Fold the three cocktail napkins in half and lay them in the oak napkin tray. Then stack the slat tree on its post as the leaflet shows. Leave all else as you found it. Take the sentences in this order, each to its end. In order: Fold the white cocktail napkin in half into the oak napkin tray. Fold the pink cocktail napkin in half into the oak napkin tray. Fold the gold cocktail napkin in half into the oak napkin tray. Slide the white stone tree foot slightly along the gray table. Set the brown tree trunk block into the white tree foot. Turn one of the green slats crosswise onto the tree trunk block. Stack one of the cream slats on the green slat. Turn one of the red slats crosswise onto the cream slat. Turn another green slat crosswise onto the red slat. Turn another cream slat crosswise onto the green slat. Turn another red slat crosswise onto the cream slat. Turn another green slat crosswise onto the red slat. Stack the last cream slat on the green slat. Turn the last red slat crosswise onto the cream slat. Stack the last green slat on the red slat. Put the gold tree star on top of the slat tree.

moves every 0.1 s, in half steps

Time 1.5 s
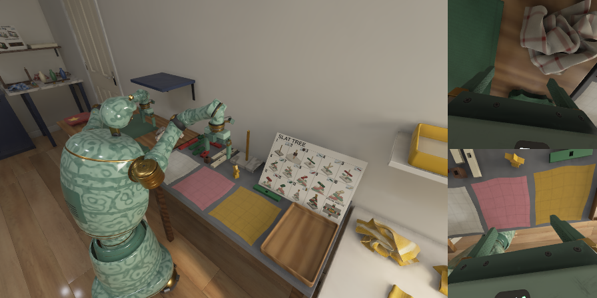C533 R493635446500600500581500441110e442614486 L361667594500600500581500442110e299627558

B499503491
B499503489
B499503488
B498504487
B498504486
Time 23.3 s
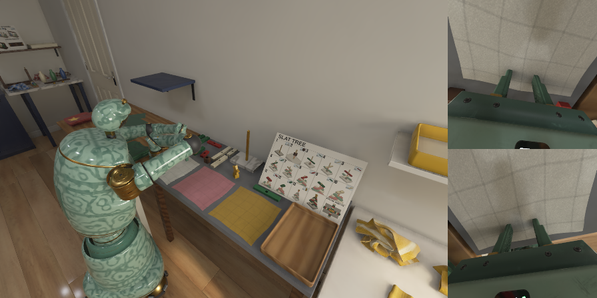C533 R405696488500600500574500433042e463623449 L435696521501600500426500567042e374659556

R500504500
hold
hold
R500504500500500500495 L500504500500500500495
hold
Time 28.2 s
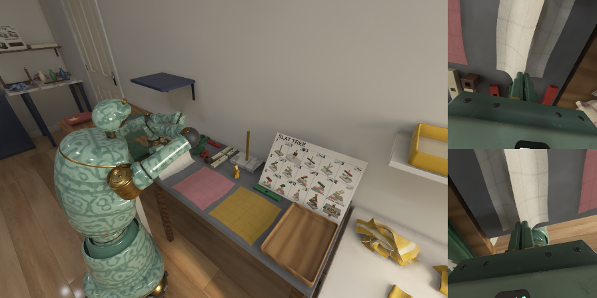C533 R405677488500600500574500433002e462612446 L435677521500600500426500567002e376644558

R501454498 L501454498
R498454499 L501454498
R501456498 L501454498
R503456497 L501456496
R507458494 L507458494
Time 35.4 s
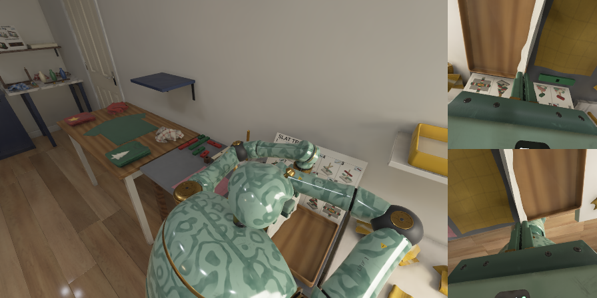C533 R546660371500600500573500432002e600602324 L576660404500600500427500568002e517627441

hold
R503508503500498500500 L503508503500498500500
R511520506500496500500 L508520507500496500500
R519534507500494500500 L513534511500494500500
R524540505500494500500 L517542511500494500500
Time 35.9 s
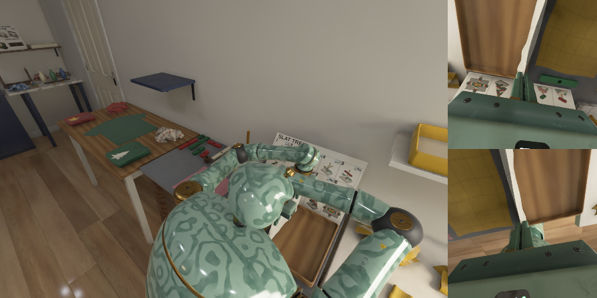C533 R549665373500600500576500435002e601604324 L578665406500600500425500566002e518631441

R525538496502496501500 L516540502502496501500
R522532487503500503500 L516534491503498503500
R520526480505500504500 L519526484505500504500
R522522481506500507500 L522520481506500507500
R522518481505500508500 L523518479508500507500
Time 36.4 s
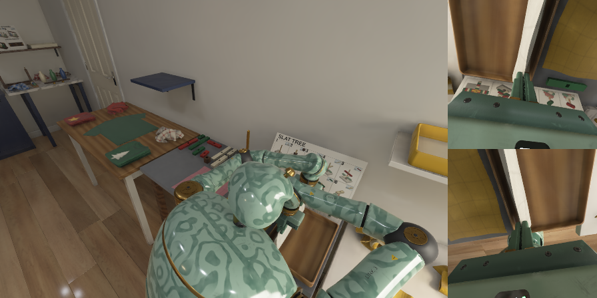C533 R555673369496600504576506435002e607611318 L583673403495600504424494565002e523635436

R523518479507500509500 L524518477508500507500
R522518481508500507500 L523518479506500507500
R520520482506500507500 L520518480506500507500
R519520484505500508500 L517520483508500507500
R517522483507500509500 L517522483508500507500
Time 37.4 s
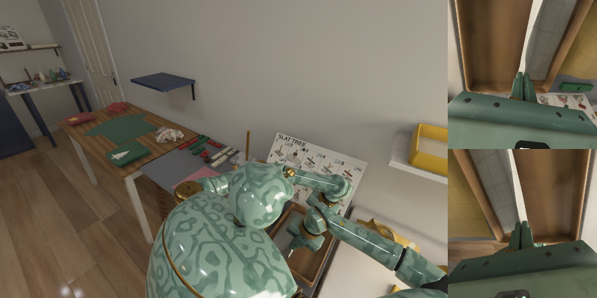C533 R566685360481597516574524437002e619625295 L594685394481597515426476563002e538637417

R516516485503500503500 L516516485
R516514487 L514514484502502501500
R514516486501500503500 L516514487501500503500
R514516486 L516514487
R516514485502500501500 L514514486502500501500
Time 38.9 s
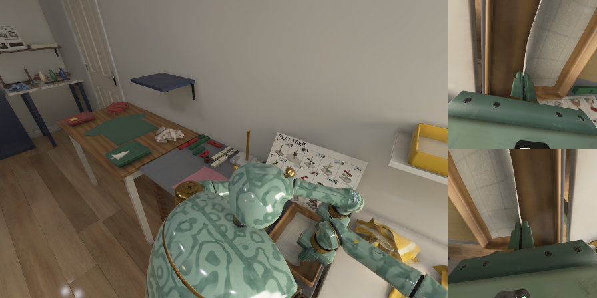C533 R573692354479596518573528438002e621631282 L601692387479596518427472562002e544642401

R501500498500500500510 L501498498500500500510
R503500497500500500519 L501498498500500500519
R504498495 L504498495
R507498494498500499500 L507498494499500497500
R511498489 L510498491
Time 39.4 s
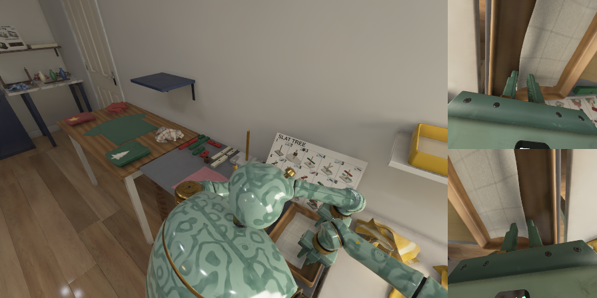C533 R574692353479596517573527438021e620631281 L603691387480596517426473562021e545642400

R513498488497500497503 L513498488497500497503
R516498485494500493500 L517498483494500493500
R516494487491500490500 L516494487492500488500
R510480491490500488500 L510480491492500488500
R503464497490500486504 L504464495490500488504
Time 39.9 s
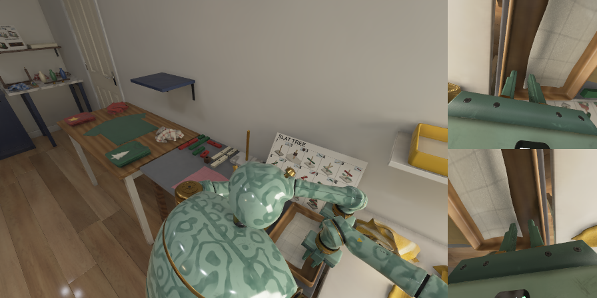C533 R578689350486598511575517436028e620627281 L606689383486598511425482563028e545641399

R496452499490500488500 L498452499490500488500
R490446503491500490507 L490446505491500490507
R477446511491500490500 L476446512491500490500
R462448522493500491506 L463448520493500491506
R448456532494500493500 L448456532494500493500
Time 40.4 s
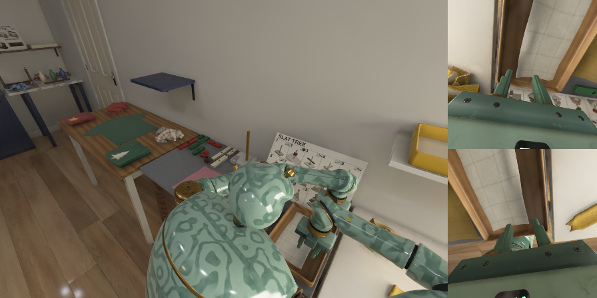C533 R572675353496600504576506435041e617616291 L601675387497600504424495565041e540636414

R441466538494500493505 L440464535493500495505e456492578
R433476543 L433474541494500498500e450498577
R429482548497502497500 L429484546496502499500
R429488548497502497500 L431490547496502499500
R434492546 L435492542498502499500
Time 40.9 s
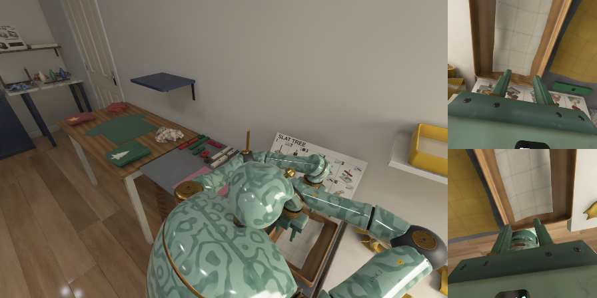C533 R555670365500600499575499434046e608609315 L584670398501600500424501565046e526635434

R448496536500502500500 L450496532
R468498524 L466498522499502502500
R485500512 L483500511
hold
R498500499
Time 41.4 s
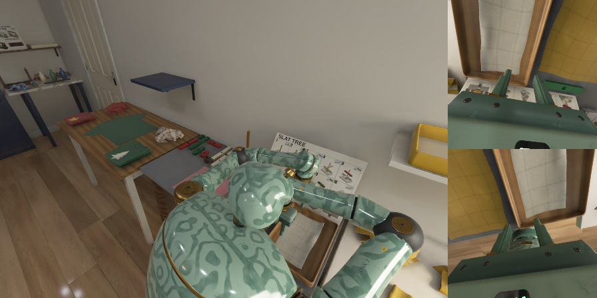C533 R549670370500600499575500434046e603608324 L578670402500600500425501566046e519635440

hold
hold
B499503500
B498509500
B496516500
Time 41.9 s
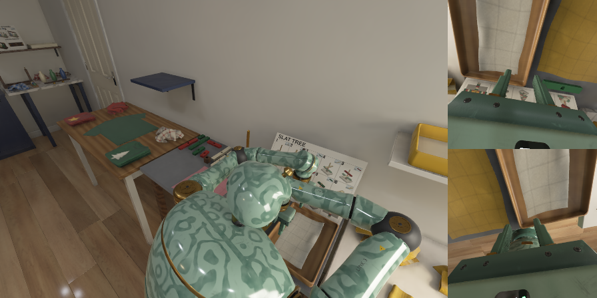C533 R547670371500600500575500434046e602608325 L576670403500600500425500566046e518635441

B494524500
B493530500
B492536500
B490541500
B489547500
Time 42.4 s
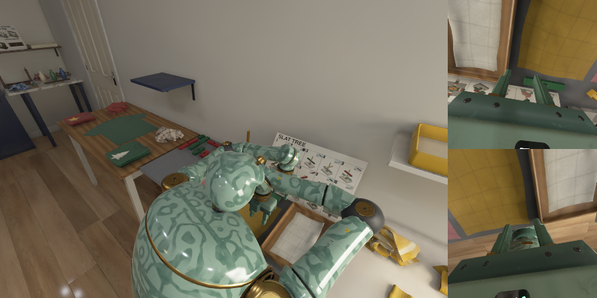C533 R532670383500600500575500434046e589608335 L561670415500600500425500566046e504635452

B488551500
B487555500
B486558500
B485560500
B485562500
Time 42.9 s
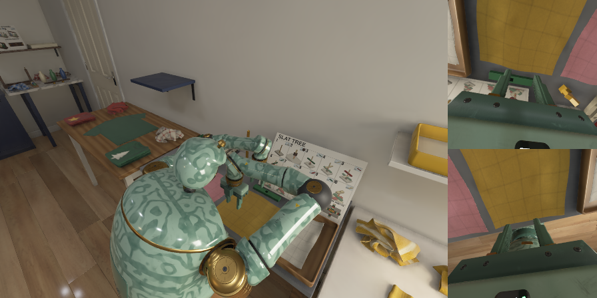C533 R508670403500600500575500434046e565608354 L537670435500600500425500566046e481635471

B485563500
B485562500
B486560500
B486559500
B487556500
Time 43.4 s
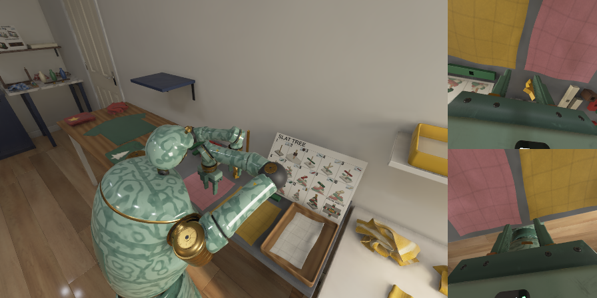C533 R483670424500600500575500434046e540608375 L512670456500600500425500566046e455635492

B487553500
B488548500
B490543500
B491538500
B492533500
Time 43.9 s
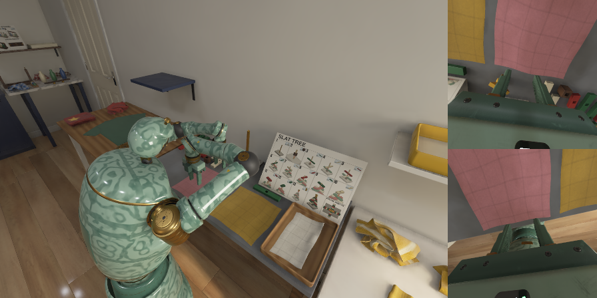C533 R464670439500600500575500434046e520608391 L493670471500600500425500566046e436635508

B494526501
B496519500
B497512500
hold
hold
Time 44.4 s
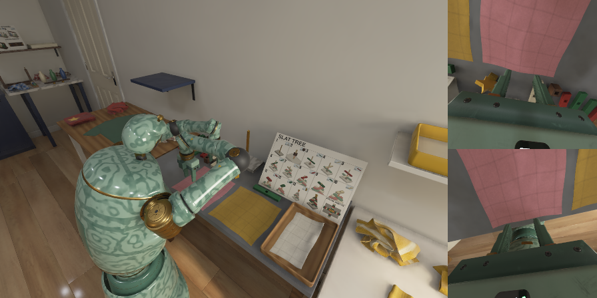C533 R458670443500600500575500434046e513608397 L487670476500600500425500566046e429635514

hold
hold
hold
hold
hold
R500516500 L500516500
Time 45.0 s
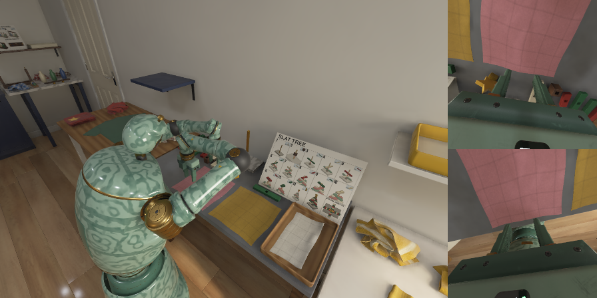C533 R458670443500600500575500434046e513608397 L487670476500600500425500566046e429635514

R500534500500502500500 L502534501500502500500
R500556500 L504556500
R500570500 L504570500500502500500
R500578500503502499500 L503578499
R499574502 L500574500
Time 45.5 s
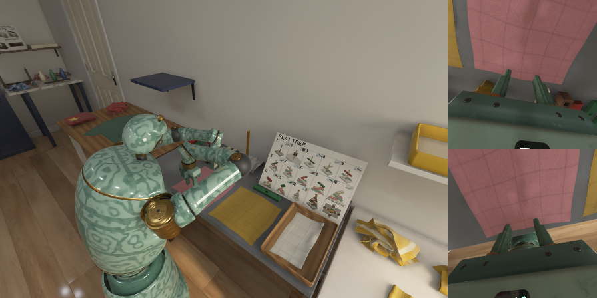C533 R459685444500600500574500433046e514617400 L488685476500600500426500567046e428647513

R498554499 L500554500
R498534499500500500500 L500532500
R499518497 L499518497
R498510499 L498510499
R500504500 L498506499
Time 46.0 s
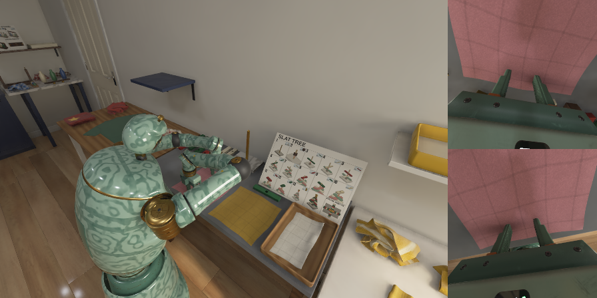C533 R458695443500600500574500432046e515622402 L488694476500600500426500567046e427654512

hold
hold
hold
R498500499
R498502499 L500502500
R500504500 L500504500
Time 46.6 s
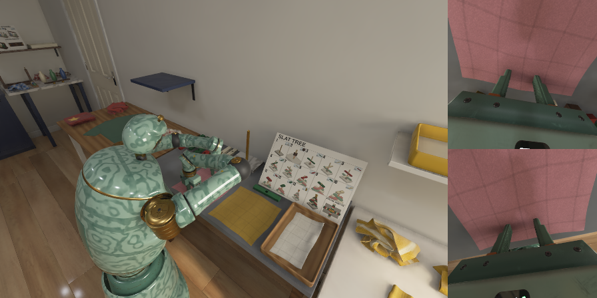C533 R458695444500600500574500432046e515623402 L488695476500600500426500567046e427655512

R500504500 L500504500
R499504497 L498504499
R499506497 L498506499
hold
R498506499
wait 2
R501504498
hold
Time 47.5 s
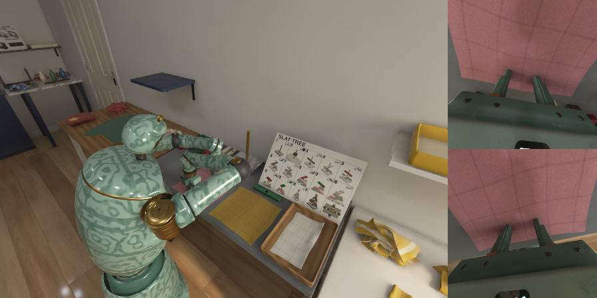C533 R459696444500600500574500433046e515623402 L488695476500600500426500567046e427655512

R498504499500500500497 L498504499500500500497
hold
hold
R501504498
R501504498499500502494 L500506500499500502494
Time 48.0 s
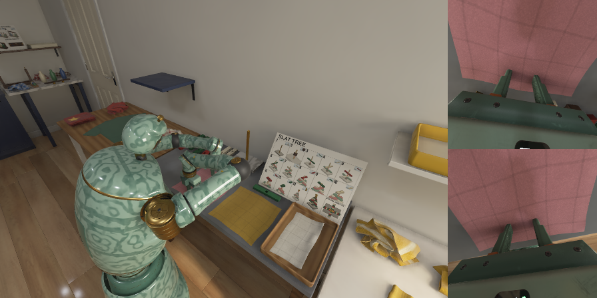C533 R459696444500600500574500433038e515623403 L488695476500600500426500567038e427655512

hold
hold
L498504499
R498504499500500500495 L498504499500500500496
L500506500
hold
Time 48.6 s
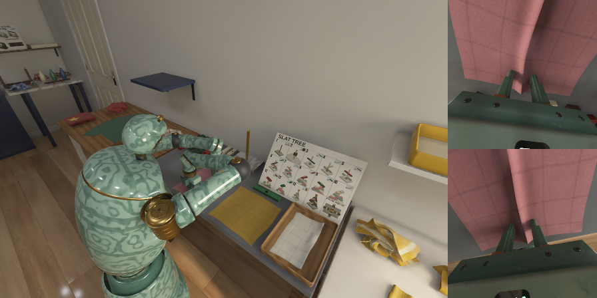C533 R459696444500600500574500432033e515623402 L488695476500600500426500567034e427655512

hold
R498504499500500500496 L500504500500500500494
hold
hold
L498506499
R500504500499500502494 L498506499500500500495
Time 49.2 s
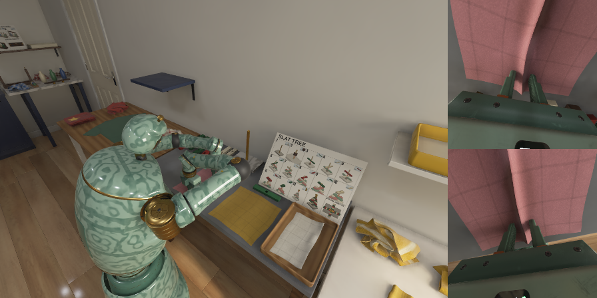C533 R458696444500600500574500432029e514623403 L488695476500600500426500567028e427655512

hold
hold
hold
R500504500500500500496 L500506500499500502495
hold
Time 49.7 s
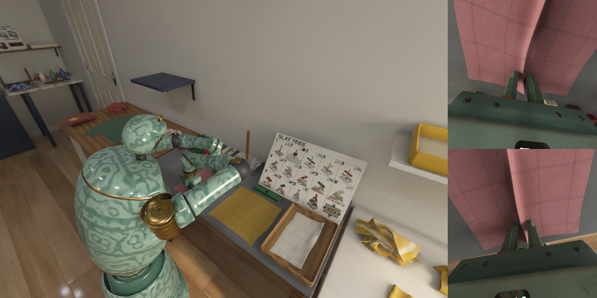C533 R459696444500600500574500432020e515623402 L488695476500600500426500567019e427655512

hold
hold
R500504500500500500494 L499504502500500500495
hold
L498506499
hold
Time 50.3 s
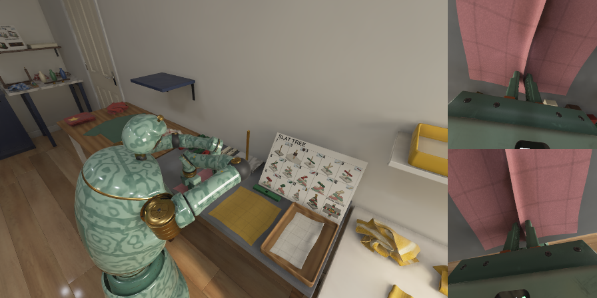C533 R459696444500600500574500432014e515623402 L488695476500600500426500567014e427655512

R501504498500500500496 L500506500499500502496
hold
hold
hold
R498506499500500500497 L497506501500500500497
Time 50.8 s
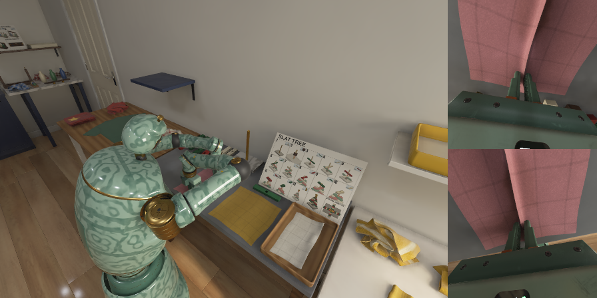C533 R459696444500600500574500432005e515623402 L488695476500600500426500567005e428655512

hold
R498504499
hold
R500504500499500502495 L500506500500500500495
hold
hold
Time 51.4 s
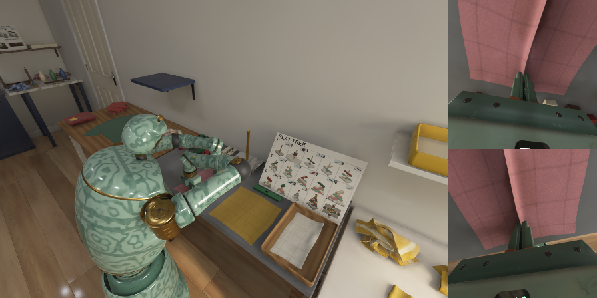C533 R459696444500600500574500432002e515623402 L488695476500600500426500567002e427655512

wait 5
R498494499 L497494501
R498482499 L497482501
R498464499 L500464500
R499452497 L501452498
R498448499 L501446498
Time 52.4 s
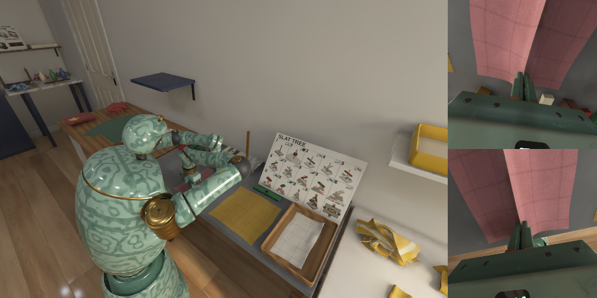C533 R458690444500600500574500432002e515619401 L488689476500600500426500567002e428650513

R500450500 L500448500
R500450500 L500448500
R499448497 L500448500
R499448497 L500448500
R498448499 L498448499
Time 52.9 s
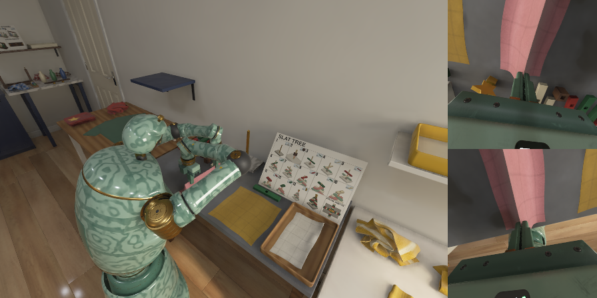C533 R459676443500600500574500432002e514611398 L489675476500600500426500567002e429638513

R497448501 L498448499
R496450500 L497448501
R495452502 L497452503
R492456504 L493456506
R492466504 L493466506
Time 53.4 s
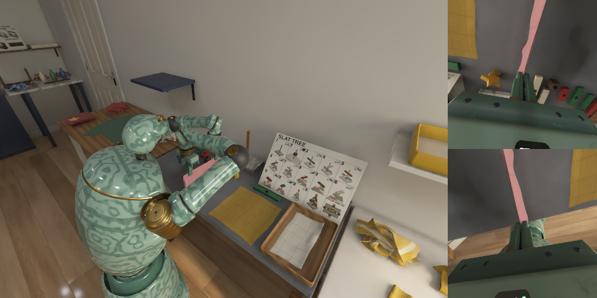C533 R458663444500600500574500432002e511604396 L488663477500600500426500567002e428628513

R492478504 L494476504
R495488502
hold
L500498500
hold
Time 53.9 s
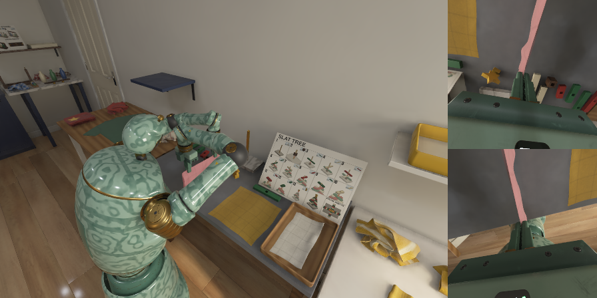C533 R457660445500600500574500432002e510602396 L487659477500600500426500567002e428625513

hold
B501497500
B502490500
R501500496 B504481500
B506473500
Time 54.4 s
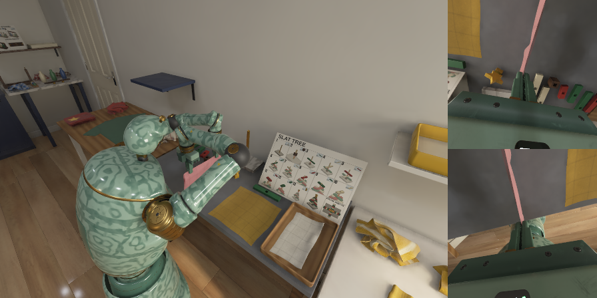C533 R460660442500600500574500432002e513602394 L490659475500600500426501567002e431625511

B508465500
L500500500 B510457499
B512450499
B513444500
B514439500
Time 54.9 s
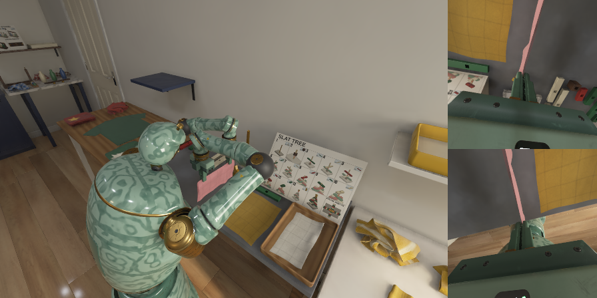C533 R479660427500600500573500432002e532602378 L509659459500600500426500568002e450625495

B515434499
B516432499
B516430499
B516430499
B516430500
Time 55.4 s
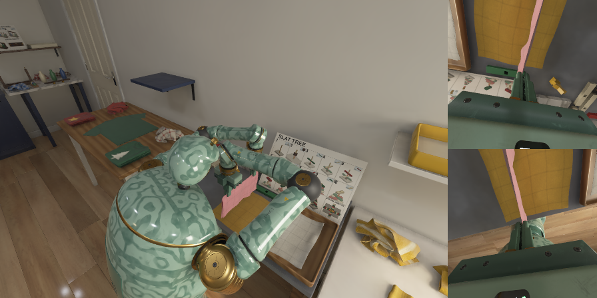C533 R507660403500600500573500432002e560602354 L538659435500600500426500568002e478625472

B516432500
B516435499
B514439499
B513443500
B512449499
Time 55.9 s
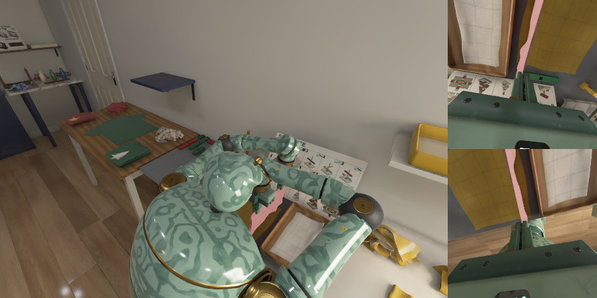C533 R534660381500600500573501432002e587602332 L564659413500600500426500568002e505625449

B510457499
B508464500
L497498501500500500500 B506472500
B505480500
B503489500
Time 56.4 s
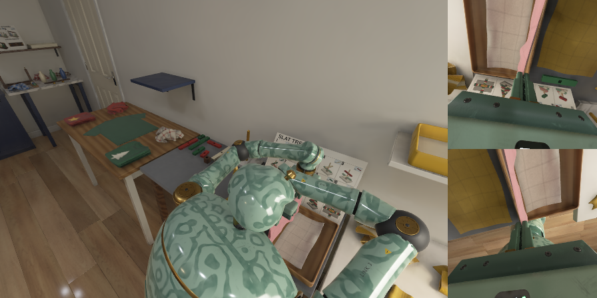C533 R548660369500600500573501432002e601602320 L578659401500600500427500568002e519625438

hold
hold
hold
hold
hold
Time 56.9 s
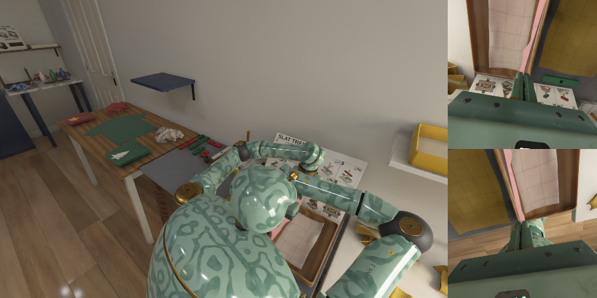C533 R549660368500600500573500432002e602602320 L579659401500600500427500568002e520625437

R503508503500498500500 L502508505500498500500
R510518508500496500500 L507520511500496500500
R517532511500494500500 L509536516500496500500
R522542508500494500500 L512542515503494499500
R522540498502496501500 L515540506504496501500
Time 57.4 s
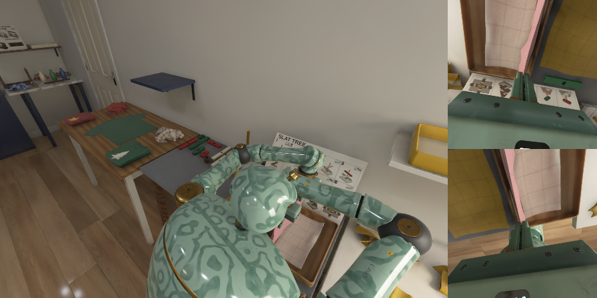C533 R552666371500600500576500435002e603606320 L581666404500600500424500565002e520630438

R522532487503498503500 L516532491
R522524481506500507500 L520524480505500504500
R522520481506500507500 L523520479506500507500
R523520479506500507500 L524520477508500507500
R520520480506500507500 L523522479506500507500
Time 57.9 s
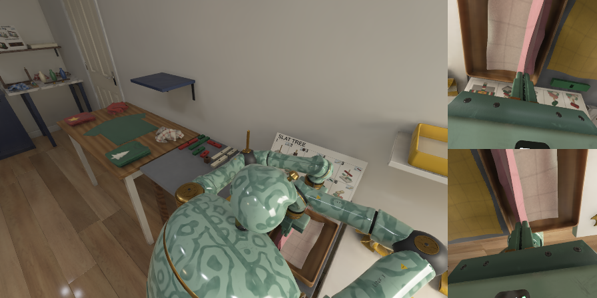C533 R558674366495600505576507435002e611612312 L587673400494600505424493565002e527633431

R520522482506500507500 L520522480506500507500
R520522482506500507500 L520522482507500505500
R520522482506500507500 L520522482507500505500
R518522481504500506500 L518522481506500507500
R519524484504500506500 L517522483506500507500
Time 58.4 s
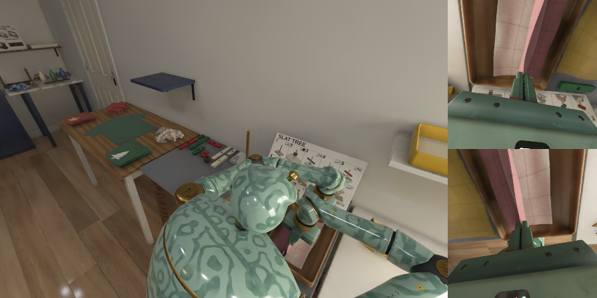C533 R564680362489599510575515436002e616619302 L592680395488599510425485564002e535634422

R519522484504500506500 L519522484505500504500
R516520485504500506500 L519520484505500504500
R516518485505500504500 L516518485
R514518484505500504500 L514516486503500503500
R514516486503500503500 L514516486503500503500
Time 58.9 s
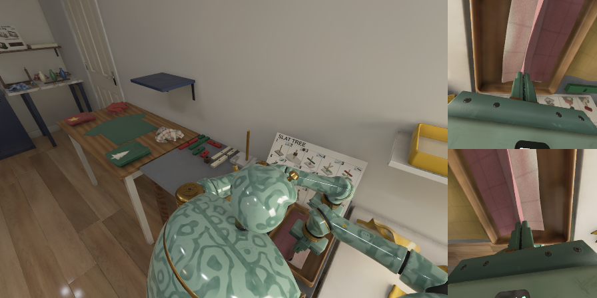C533 R568685358484598514574521437002e620625292 L597685391484598513425479563002e540637414

R514516486503500503500 L514516484505500504500
R516516487503500503500 L516516487
R516514487503500503500 L516514487504500501500
R513512488503500503500 L513512488
R510510491 L508510490502502501500
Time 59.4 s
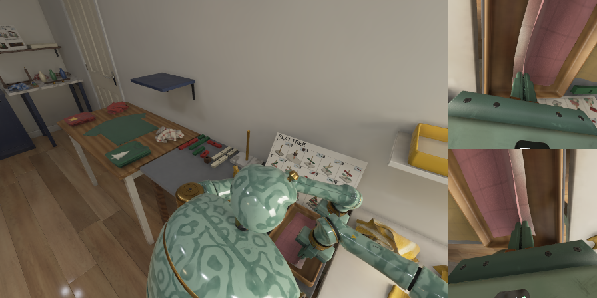C533 R572690354481597516574525437002e621629285 L601690388481597516426475563002e544639405

R507506494 L505506493501500503500
hold
hold
hold
R499500497502502501511 L501498498500502500511
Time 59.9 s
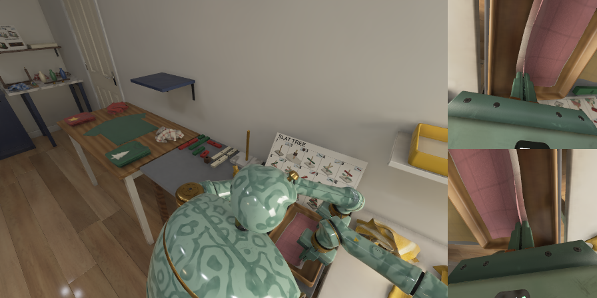C533 R573690353481597516574525437002e621629283 L602690387480597517426474562002e545640403

R501500496502502501520 L501500496501502498520
R505498493500500500500 L505500493
R507498492 L507498494499500497500
R511498489499500497500 L511498489497500497500
R513498488495500496500 L514498486495500496500
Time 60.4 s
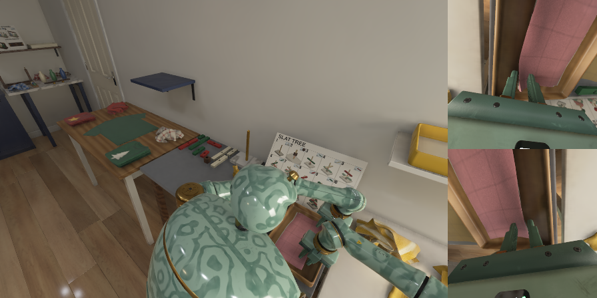C533 R575691352481597517573525437022e621629281 L604690385482597516426476563022e545640401

R514496486492500493500 L514496486494500493500
R513492488491500490503 L513492488491500490503
R508478490490500488500 L509478493490500488500
R504464495490500488506 L503462497492500488505
R496452500492500488500 L496452500492500488500
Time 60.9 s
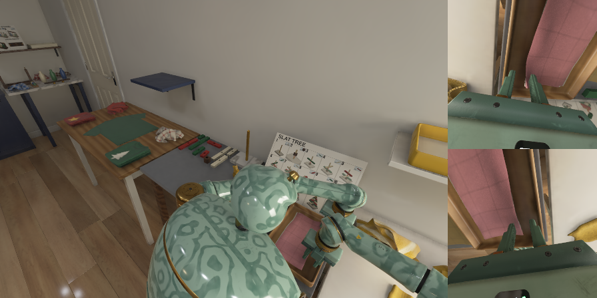C533 R578686349490599509575514435030e620623283 L607686383490599509425487565030e545639403

R488448504493500491510 L488448504491500490509
R472448513492500493500 L472448513492500493500
R457452523494500493506 L457452523494500493506
R444462530496500494500 L446460531495500496500
R437470536495500496500 L439470537497500497500
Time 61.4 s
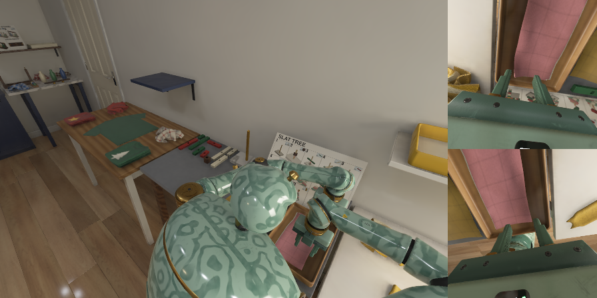C533 R570674353497600503576505435046e616613295 L599674387498600503424496565045e537633419

R433478543495500496500 L433480541497500497500
R431484547497500497500 L430486544496502499503
R431490547499502497500 L432490545496502500500
R436494545498502499503 L440492542e446506553
R451496535500502500500 L454496532497502501500
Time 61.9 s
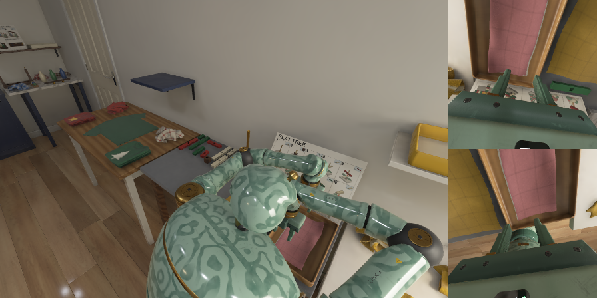C533 R553670366500600500575500434049e606608318 L582670398501600500425500566048e522633436

R468498524 L468500522
R485498512 L483500511
L495498502502500501500
hold
hold
